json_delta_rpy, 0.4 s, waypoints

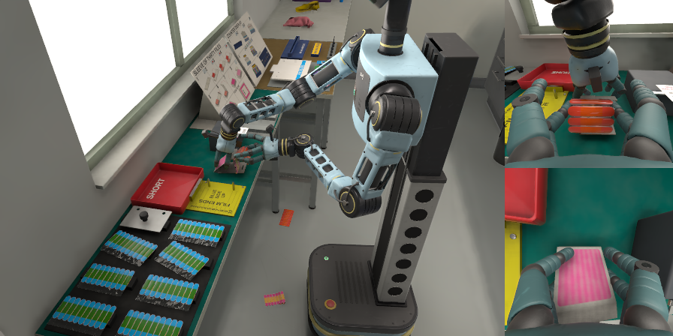R 570 -76 834, 26 -20 -95, -4 -98 19, 40, tips 18 -28 131, 19 28 131, -19 28 131, -19 -28 131. L 490 -44 901, 99 -7 -14, -8 -100 -2, 112, tips 19 66 131, 19 -66 131, -19 -29 131, -19 37 132. Base. Camera 335 1083 1675, 9 -79 -60, -100 -8 -3

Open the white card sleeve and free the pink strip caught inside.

{"right": {"position": {"x": 0.3, "y": -1.7, "z": -1.5}, "rotation": {"roll": 0.4, "pitch": -0.1, "yaw": 0.6}, "grip": 0.37, "thumb": {"thumb_x": 0.1, "thumb_y": -0.7, "thumb_z": 0.0}, "index": {"index_x": 0.0, "index_y": -0.6, "index_z": 0.9}, "middle": {"middle_x": 0.0, "middle_y": -8.4, "middle_z": -2.0}, "ring": {"ring_x": 0.0, "ring_y": 6.5, "ring_z": 0.0}}, "left": {"position": {"x": 0.1, "y": 1.0, "z": 0.1}, "rotation": {"roll": 0.0, "pitch": 0.7, "yaw": 0.2}, "thumb": {"thumb_x": 0.0, "thumb_y": -0.2, "thumb_z": 0.7}, "index": {"index_x": 0.0, "index_y": 0.1, "index_z": 0.1}, "middle": {"middle_x": 0.0, "middle_y": 3.9, "middle_z": -0.6}, "ring": {"ring_x": 0.0, "ring_y": -9.1, "ring_z": -0.5}}, "base": {"forward": 0.0, "left": -0.1, "turn_left": 0.0}}
